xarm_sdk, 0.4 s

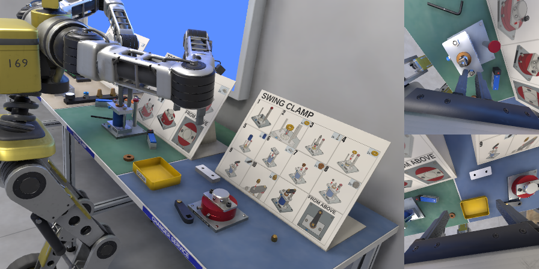R 341 -260 197, 0 0 -100, 0 -100 0, 108. L 294 56 124, 0 1 -100, 80 -60 -1, 18. Base. Camera -252 -1067 567, 58 71 -40, 80 -58 12
right.set_servo_cartesian([340.7, -260.3, 197.0, -180.0, -0.2, -0.1])
right.set_gripper_position(833)
left.set_servo_cartesian([294.0, 56.4, 124.5, -179.6, -0.3, 53.4])
left.set_gripper_position(140)
base.move(0.0, 0.0, 0.0)

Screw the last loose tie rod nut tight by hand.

right.set_servo_cartesian([340.4, -260.6, 197.0, -180.0, -0.2, -0.1])
left.set_servo_cartesian([293.9, 55.5, 124.5, -180.0, -0.4, 102.3])
base.move(-0.2, 0.0, 0.0)
